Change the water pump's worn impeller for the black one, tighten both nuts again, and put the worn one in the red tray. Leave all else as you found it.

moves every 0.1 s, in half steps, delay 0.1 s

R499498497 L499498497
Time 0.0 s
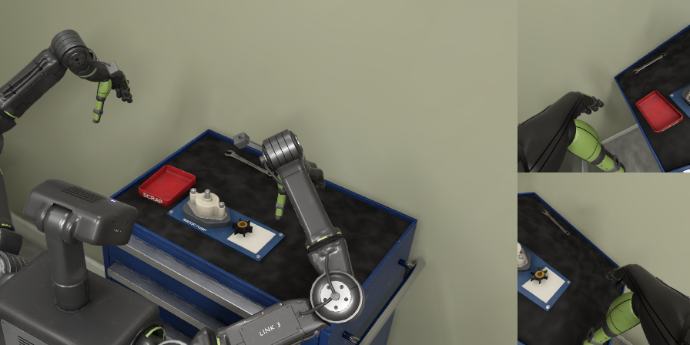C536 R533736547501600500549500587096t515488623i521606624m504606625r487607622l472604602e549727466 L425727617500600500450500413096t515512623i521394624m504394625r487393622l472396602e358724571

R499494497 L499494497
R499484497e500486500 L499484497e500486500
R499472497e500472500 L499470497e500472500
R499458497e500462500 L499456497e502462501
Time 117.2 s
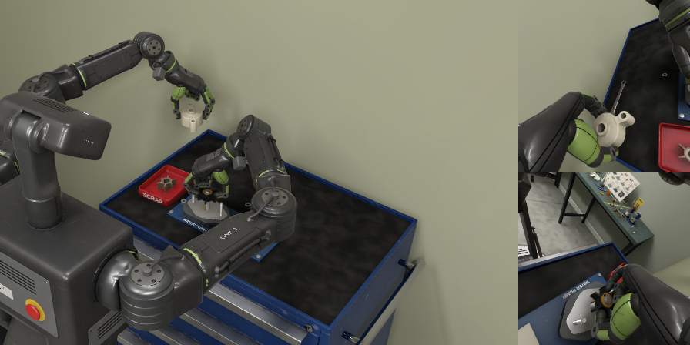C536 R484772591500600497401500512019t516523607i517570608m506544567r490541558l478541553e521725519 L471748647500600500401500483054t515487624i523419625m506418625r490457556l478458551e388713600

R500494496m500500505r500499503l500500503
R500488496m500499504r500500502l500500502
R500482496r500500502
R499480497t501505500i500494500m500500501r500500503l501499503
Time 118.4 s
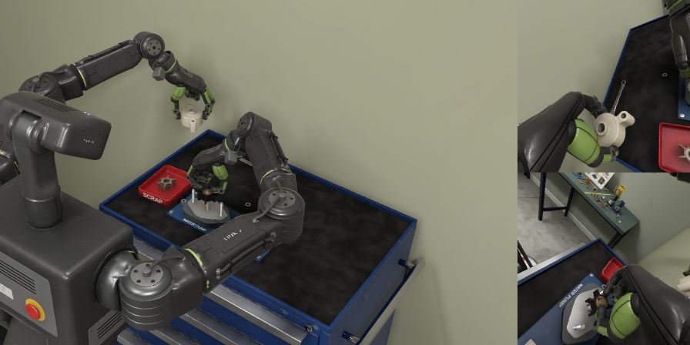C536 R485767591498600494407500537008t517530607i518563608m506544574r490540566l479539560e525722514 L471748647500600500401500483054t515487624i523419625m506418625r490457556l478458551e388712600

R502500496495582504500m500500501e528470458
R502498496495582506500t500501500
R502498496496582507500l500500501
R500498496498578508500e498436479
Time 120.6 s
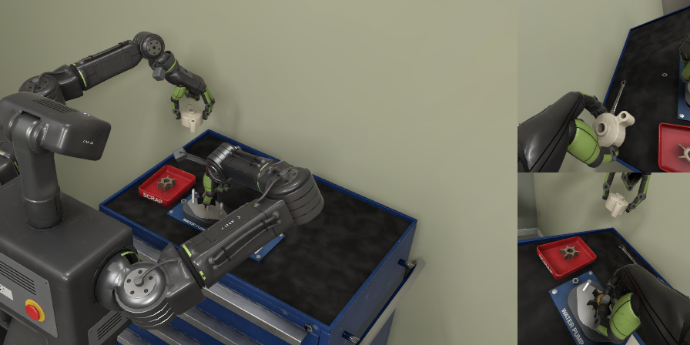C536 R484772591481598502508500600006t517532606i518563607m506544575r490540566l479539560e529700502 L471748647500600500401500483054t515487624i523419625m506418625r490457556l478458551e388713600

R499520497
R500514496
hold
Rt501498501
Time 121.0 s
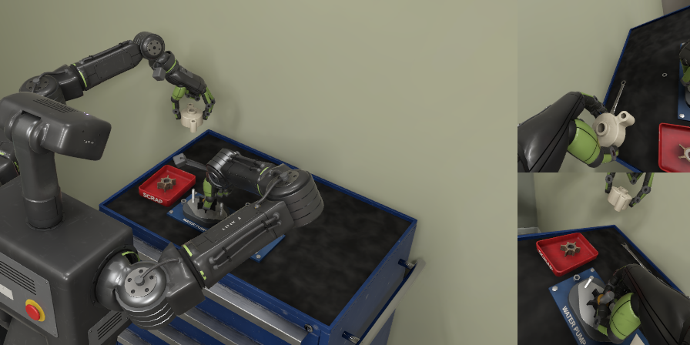C536 R484775591481598502508500600006t517532606i518562608m507544575r490540566l479539560e529702503 L471748647500600500401500483054t515487624i523419625m506418625r490457556l478458551e389713600

R497502496
Ri500501501
R499502497500498500500t500499501i499501501
hold
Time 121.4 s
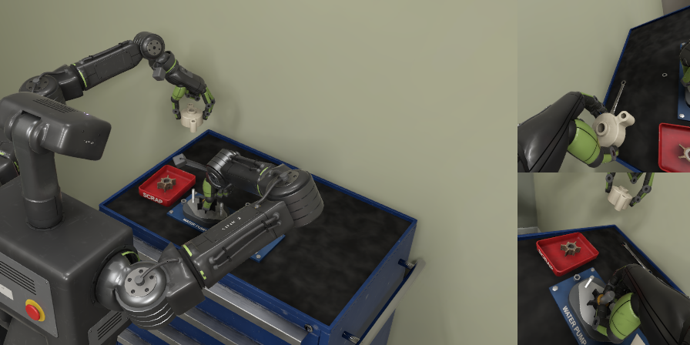C536 R484776591481598502507500600007t518531606i518562608m506544575r490540566l479539560e529702503 L471748647500600500401500483054t515487624i523419625m506418625r490457556l478458551e388713600

hold
R499504497
R500508496
R498512495t499500501
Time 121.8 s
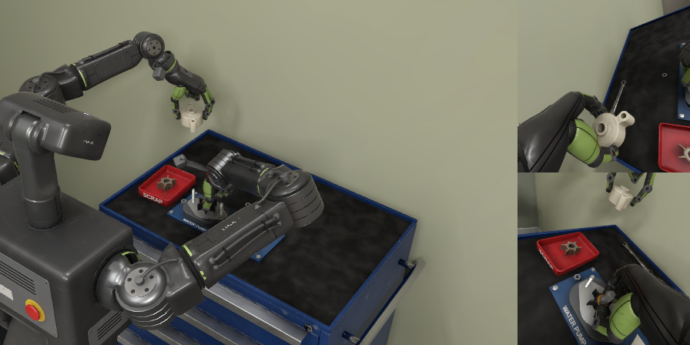C536 R484776591481598502507500600007t518531607i518563608m507544575r490540566l479539560e529702503 L471748647500600500401500483054t515487624i523419625m506418625r490457556l478458551e388713600

R497514496e496502507
R497518496
R500520496
R500522496
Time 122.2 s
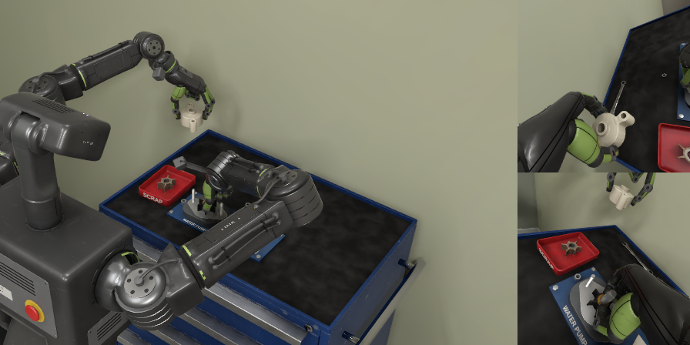C536 R484777591481598503507499600007t518531606i518563607m507544575r490540566l479539560e529702504 L471748647500600500401500483054t515487624i523419625m506418625r490457556l478458551e389713600

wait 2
R500516496t499491503i498510501
R498510495t499489504i498512501 L500498496
R498494495t499487504i498513501 L503500486500496500500
R499474493t499489502i498509501 L504500471500490500500
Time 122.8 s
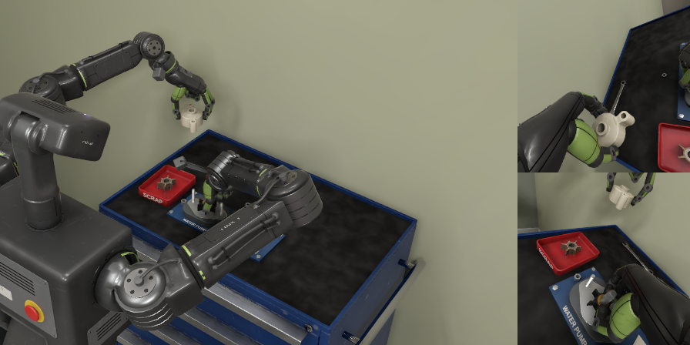C536 R484777591481598502507499600012t517528606i517568607m506544575r490540566l479539560e529702504 L471748647500600500401500483054t515487624i523419625m506418625r490457556l478458551e389713599

R505450489i500502500 L510502446500480500500
R514432482501500498500t500501498i500497500 L513506421500470500500
R534434464500500496500t501504499i501495500e513470453 L519510402500462500500
R557446446499500493500t501506499i501495500e522478435 L525514389500456500500
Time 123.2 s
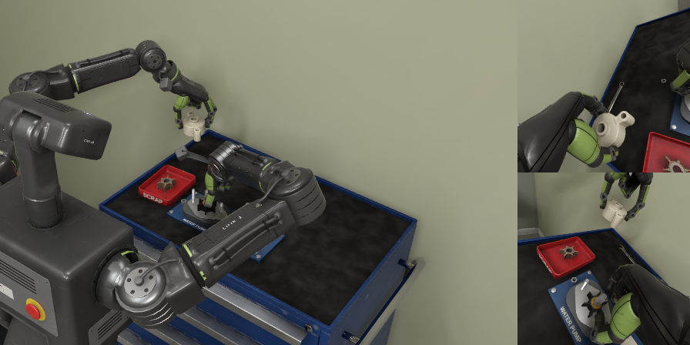C536 R486768590482598501507500600026t516518608i516575608m506544575r490540566l479539560e530698500 L473750637500600500405500469054t515487624i523419625m506418625r490457556l478458551e381711600

R579460430500498491500t501511499i501493500e532492415 L527516386499454502500
R596470419498498490500e535504401 L527516386499456502500
R600472414497498487500i500495500e531512397 L527516390500456500500
R596474414497498487500t500498500i500499500e523520397 L524516396498456499500
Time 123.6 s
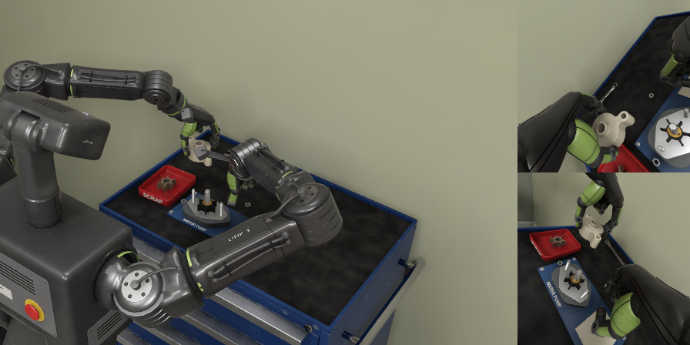C536 R503759576489599501506499600012t517528606i517567608m506544575r490540566l479539560e536695481 L479753613500600500420500440054t515487624i523419625m506418625r490457556l478458551e383702598

R588476421499498488500t500499498i501493497m500500498r500501499l500500499e516522407 L519516411498462499500
R579478430498498490500t500499500i500497500m499500500r500500501e510524420 L512518428500470500500
R558482449497498492500t500503500r500500501e504518444 L507514456500480500500
R537488467498498495500t501507498i501494498m500500499r500500499 L502512479497490501500
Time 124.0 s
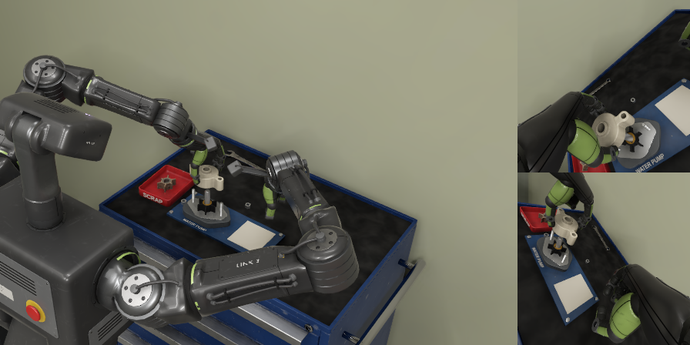C536 R524753558497600501505499600009t517529605i518562606m506544573r490540565l478539559e540700459 L485758593500600501440501420054t515487624i523419625m506418625r490457556l478458551e395697593

R514492485t500502500i500501500m500500501r499500500l500500501
Rt500500501 L496500500
Rm500500501r500500501 Li498511499m501512497
Rl501500500
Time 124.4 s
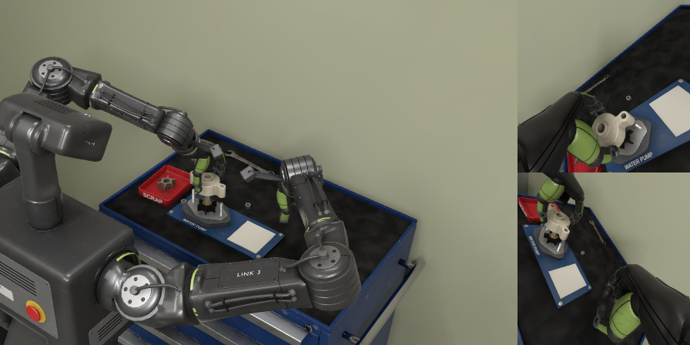C536 R530752554499600500504500600005t518533605i518562607m506543574r490540566l478539560e541702454 L485760591500600500443500418054t515487624i523419625m506419625r490457556l478458551e398697592

hold
R498498499
hold
hold
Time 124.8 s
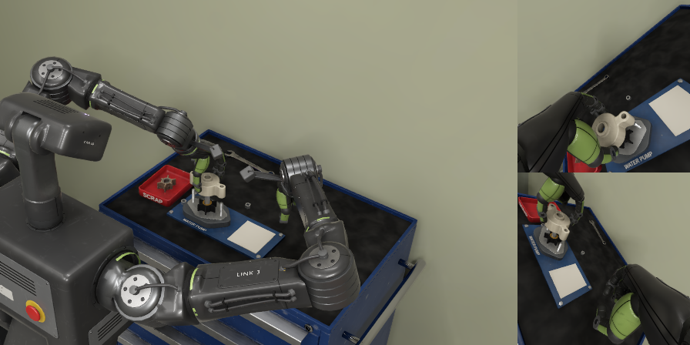C536 R530752554499600500504500600007t518532607i518563607m506543574r490540566l479539560e541702454 L485760590500600500443499418054t515487624i523419625m507419625r490457556l478458551e398697592

L496498503
hold
L496496500
hold
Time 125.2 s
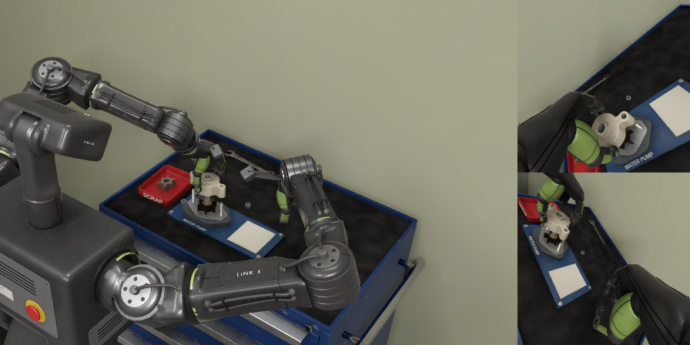C536 R530752554499600500504500600007t518532607i518563607m506543574r490540566l479539560e541702454 L485760591500600500443499418054t515487624i523419625m507419625r490457556l478458551e398697592

L496498498
L496502498
L498508499
L497514501501498498500
L497516501
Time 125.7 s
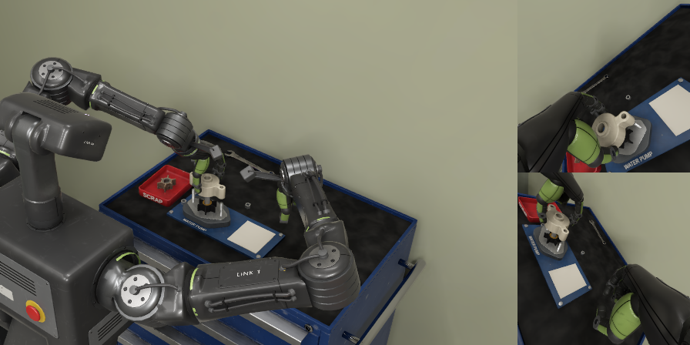C536 R530752554499600500504500600007t518532607i518563607m506543574r490540566l479539560e541702454 L485761591500600499443499418054t515487624i523419625m507419625r490457556l478458551e398698593

L496518500
L496516498
L496514498
L498508499
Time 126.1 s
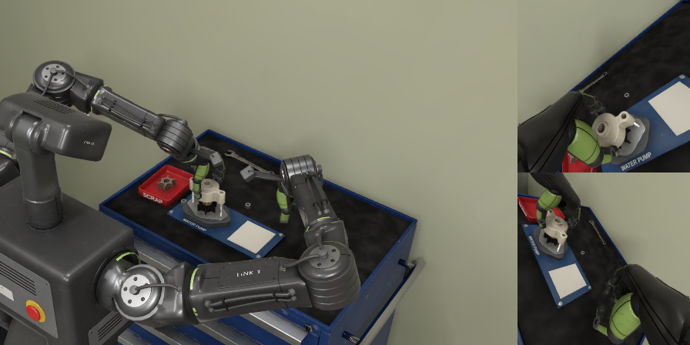C536 R530752554499600500504500600007t518532607i518563607m506543574r490540566l479539560e541702454 L485765591500600500444500417054t515487624i523419625m507419625r490457556l478458551e399700593

L498504499
hold
hold
hold
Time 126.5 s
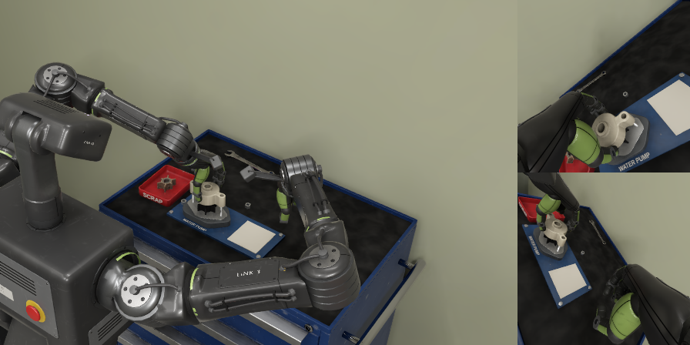C536 R530752554499600500504500600007t518532607i518563607m506543574r490540566l479539560e541702454 L485767591500600500444500417054t515487624i523419625m507419625r490457556l478458551e399701594

hold
L496498500
hold
hold
L496496500
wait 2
L496500500
L496506500
L496514500
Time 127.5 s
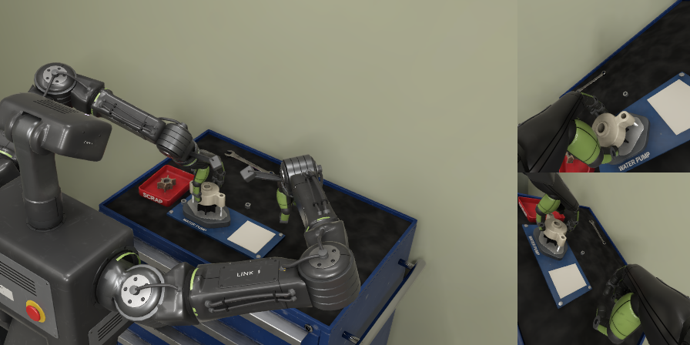C536 R530752554499600500504500600007t518532607i518563607m506543574r490540566l479539560e541702454 L485768591501600500444500417054t515487624i523419625m507419625r490457556l478458551e399701594

L496520500
L497522501
L497522501
L496518500e507506499
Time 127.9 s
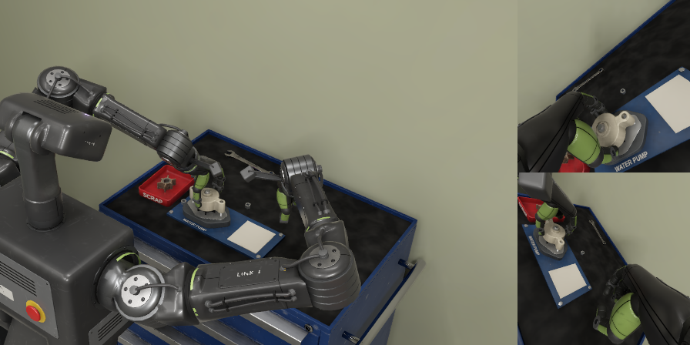C536 R530752554499600500504500600007t518532607i518563607m506543574r490540566l479539560e541702454 L485773591500600500444500417054t515488624i523419625m507419625r490457556l478458551e400704594

L496512500
L497506501
L496502500
L496498500
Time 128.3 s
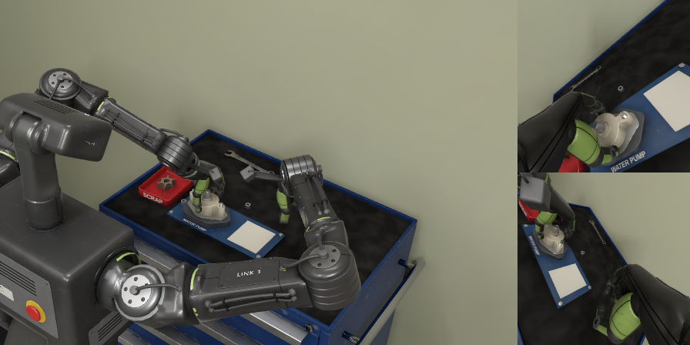C536 R530752554499600500504500600007t518532607i518563607m506543574r490540566l479539560e541702454 L485776591500600500444500417054t515488624i523419625m507419625r490457556l478458551e400705594

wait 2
Rt500497500i500502501 L496500500t500488499i500505500m500506499
Lt501500500i500501500m500501500
Ri500502500 Lt500502500i500498500m500498500
Lt500504500i499496500m500496500
L498494499t499509500i499490500m500490500r500501502l500501502
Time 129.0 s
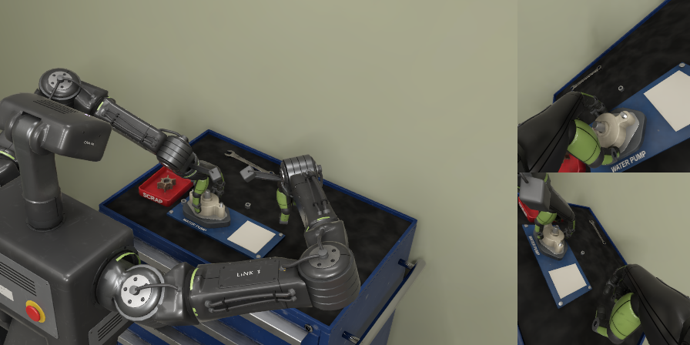C536 R530752554499600500504500600010t518529607i518565608m506543574r490540566l479539560e541702455 L485776591500600500444500417058t516490624i523417625m507417625r490457556l478458551e400705594

R496498500 L498486499t499509500i500491500m500492500r500503503l500501504
R492502512501498498500 L498468499t499505500i501496500m500495500r500502506l500501503
R488506528501494498500 L494454499500502500500r500501504l501501505
R480514553500490500500 L480444508500506500500t500499500r500500503
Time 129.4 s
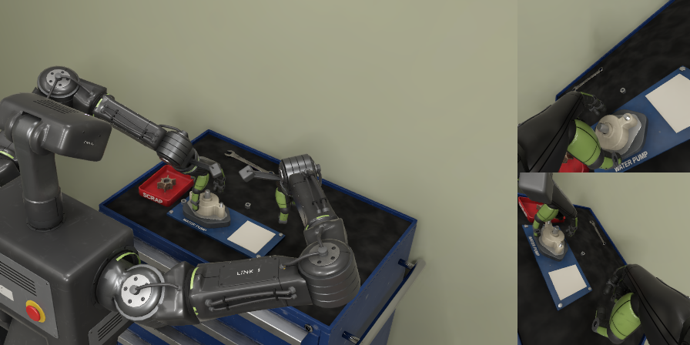C536 R529753556500600501503499600011t518529607i518565608m506543574r490540566l479539560e541702456 L485771591500600500444500417074t515498624i523409625m507409625r490460560l478460555e400703594

R471520578500484500500 L463440519500510500500t500499500r500500502l501501504e448470505
R462528600500480500500 L437448535500518500500r500500502e417478513
R457532610500478500500 L416458545500526500500r500500502e390494518
R456532612501478498500 L400470554500532500500r500500502l500500501e368510516
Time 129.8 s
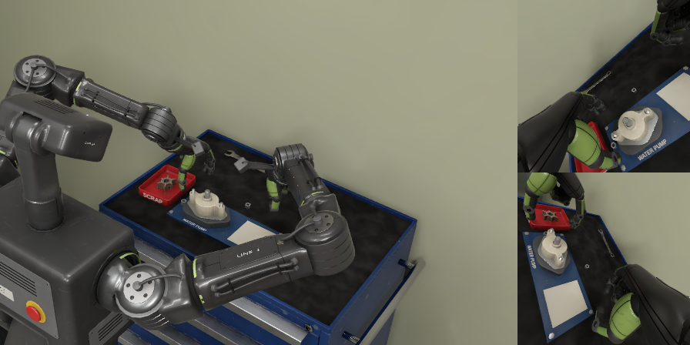C536 R523759574499600500490500600011t518529607i518565608m506543574r490540566l479539560e540701473 L475760597500600500435500424073t515497624i524410625m507409625r490460563l479461559e388698596

R459534610503478499500 L390478561498534499500r500500502e359524507
R463538598503478499500 L388480561498536499500r500500502e361532496
R471546579503482499500 L389482558500536500500
R480552553503488499500 L401482553502532501500
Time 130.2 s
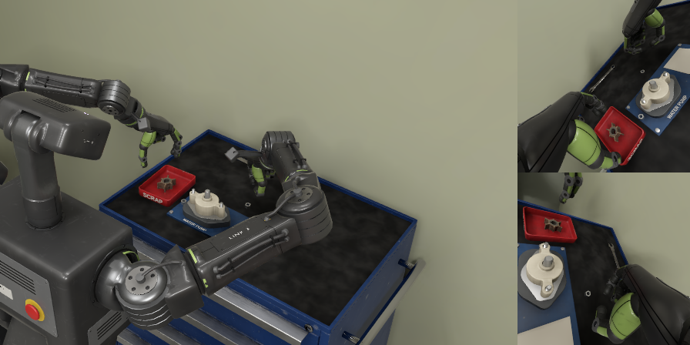C536 R514767597500600500474500596011t518529607i518565608m506543574r490540566l479539560e534707498 L451755610501600500418500443073t515497624i524410625m507409625r490460566l478461560e357702596

R490554529 L419486544502526501500
R499544511502498501500 L445490528500518500500
R503532499 L467492517500512500500
R502516496 L486496506
